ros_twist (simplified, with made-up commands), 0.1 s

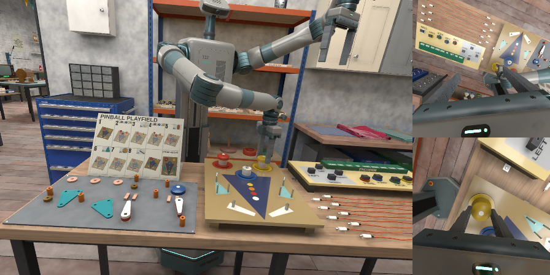R 490 100 87, 0 0 -100, 98 -18 0, 57. L 631 232 533, 0 0 -100, 0 -100 0, 128. Base. Camera 1130 -598 452, -82 48 -30, 48 87 7

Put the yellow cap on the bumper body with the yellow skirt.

right_twist: {linear: {x: 0.004, y: -0.002, z: -0.002}, angular: {x: -0.02, y: -0.01, z: 0.00}}
right_gripper: {position: 0.070}
left_twist: {linear: {x: 0.000, y: 0.000, z: 0.000}, angular: {x: 0.00, y: 0.00, z: 0.00}}
left_gripper: {position: 0.128}
cmd_vel: {linear: {x: 0.000, y: 0.000}, angular: {z: 0.00}}
